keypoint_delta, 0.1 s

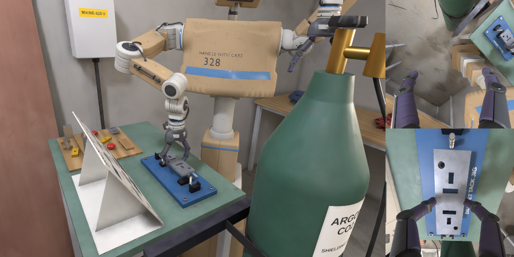R -47 486 818, 0 100 1, 82 0 57, 51, tips 0 -34 146, 0 34 146. L 393 106 769, 0 100 0, -98 0 18, 126, tips 0 75 146, 0 -74 147. Base. Camera 560, 2 39 92, 100 -4 0

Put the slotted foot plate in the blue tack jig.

R498503501513500507489500490t500531489i500455481 L499500501
